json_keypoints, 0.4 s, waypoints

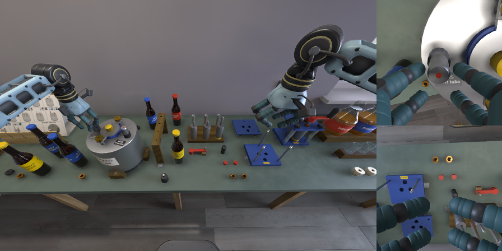R 436 -260 1071, 0 0 -100, 2 100 0, 16, tips 18 -16 109, 19 17 109, -19 16 109, -19 -16 109. L 544 430 963, 0 0 -100, -28 -96 0, 29, tips 19 23 131, 19 -23 131, -19 -21 131, -19 22 131. Base. Head 0 45. Camera 135 0 1370, 70 0 -71, 0 -100 0
{"right": {"points": [436.2, -260.3, 1191.5, 435.6, -278.0, 1071.4, 436.5, -241.6, 1071.5], "thumb": [18.5, -16.0, 109.2], "index": [18.6, 16.7, 108.7], "middle": [-18.6, 16.4, 108.9], "ring": [-18.6, -16.3, 108.8]}, "left": {"points": [544.0, 429.7, 1082.5, 537.1, 406.4, 962.5, 551.0, 453.8, 962.6], "thumb": [18.9, 22.6, 131.0], "index": [18.6, -23.0, 131.3], "middle": [-18.6, -21.2, 130.6], "ring": [-18.6, 21.5, 131.0]}, "base": [0.0, 0.0, 0.000], "head": [-0.001, 0.786]}

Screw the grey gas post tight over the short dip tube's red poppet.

{"right": {"points": [436.4, -260.3, 1191.5, 435.7, -278.3, 1071.5, 436.6, -241.4, 1071.6], "thumb": [18.5, -15.9, 109.5], "index": [18.6, 16.6, 108.9], "middle": [-18.6, 16.5, 108.8], "ring": [-18.6, -15.9, 108.1]}, "left": {"points": [549.3, 412.3, 1082.4, 566.5, 395.2, 962.3, 531.1, 429.9, 962.5], "thumb": [18.9, 22.4, 131.0], "index": [18.6, -23.6, 131.2], "middle": [-18.6, -21.9, 130.7], "ring": [-18.6, 22.0, 131.3]}, "base": [0.0, 0.3, 0.000]}
